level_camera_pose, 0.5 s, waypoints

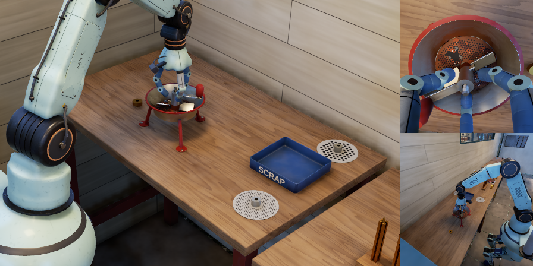R -49 970 1686, 1 100 -1, -37 1 93, 38, tips 0 -27 147, 23 14 146, -23 14 147. Base. Camera 1102, 1 55 84, 100 -2 0
R488742671501600499463501593038t500500500i500500500m500500500 B500500500

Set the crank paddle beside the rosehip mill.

R488742671501600499463501593026t500507500i495497500m507496500
